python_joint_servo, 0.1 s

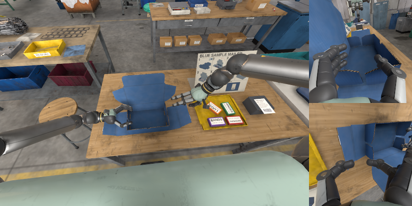R joints 98 65 -113 115 -55 14 49, 455 -230 936, 0 44 -90, -1 90 44, 27, tips 0 -23 129, 23 103 129, 0 21 131, -23 99 133. L joints 49 55 -97 87 0 54 122, 456 108 873, 1 -99 -10, -98 2 -22, 66, tips 0 44 144, 23 -41 147, 0 -41 147, -23 -42 145. Torso joints 771. Base. Head -6 56. Camera 122 -9 1486, 56 -6 -83, -10 -99 0
right.servo_j([1.704, 1.140, -1.969, 2.002, -0.952, 0.242, 0.861])
right.gripper.move(0.027)
right.move_thumb(0.000, -0.023, 0.129)
right.move_index(0.023, 0.103, 0.129)
right.move_middle(0.000, 0.021, 0.131)
right.move_ring(-0.023, 0.099, 0.133)
left.servo_j([0.861, 0.957, -1.690, 1.510, 0.004, 0.944, 2.122])
left.gripper.move(0.066)
left.move_thumb(0.000, 0.044, 0.144)
left.move_index(0.023, -0.041, 0.147)
left.move_middle(0.000, -0.041, 0.147)
left.move_ring(-0.023, -0.042, 0.145)
torso.move(0.771)
base.move(0.000, 0.000, 0.000)
head.move(-0.105, 0.976)

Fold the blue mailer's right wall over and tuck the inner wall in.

right.servo_j([1.690, 1.199, -1.968, 1.952, -0.936, 0.321, 0.769])
right.move_ring(-0.023, 0.104, 0.128)
left.servo_j([0.837, 0.942, -1.686, 1.479, 0.013, 0.963, 2.132])
left.gripper.move(0.071)
left.move_thumb(0.000, 0.049, 0.144)
left.move_ring(-0.023, -0.041, 0.145)
torso.move(0.770)
head.move(-0.103, 0.976)
